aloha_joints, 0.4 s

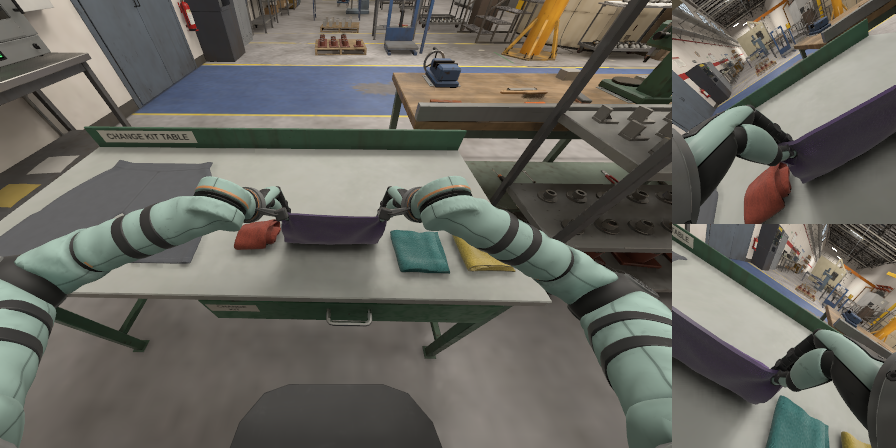R joints 51 48 -39 123 64 -98 104, 507 -108 362, 14 28 -95, 99 -4 13, 0, tips 10 31 105, 18 38 104, 4 42 106. L joints 57 56 -47 124 63 -89 107, 507 119 362, 15 -28 -95, -99 -4 -14, 0, tips 13 -34 104, 18 -42 105, 3 -41 105. Torso joints 246. Base. Head 0 42. Camera 141 0 752, 66 0 -76, 0 -100 0
[0.993, 0.979, -0.823, 2.166, 1.099, -1.558, 1.872, 0.00, 0.013, -0.034, 0.104, 0.018, -0.042, 0.105, 0.003, -0.041, 0.105, 0.894, 0.833, -0.676, 2.150, 1.108, -1.712, 1.813, 0.00, 0.010, 0.031, 0.105, 0.018, 0.038, 0.104, 0.004, 0.042, 0.106, 0.246, 0.000, 0.000, 0.000, 0.001, 0.731]

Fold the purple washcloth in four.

[0.931, 0.992, -0.852, 2.289, 1.053, -1.638, 1.970, 0.00, 0.019, -0.072, 0.080, 0.014, -0.015, 0.090, 0.004, -0.028, 0.097, 0.830, 0.848, -0.712, 2.273, 1.078, -1.793, 1.906, 0.00, 0.019, 0.072, 0.080, 0.013, 0.014, 0.088, 0.004, 0.026, 0.096, 0.246, 0.000, 0.000, 0.000, -0.002, 0.731]
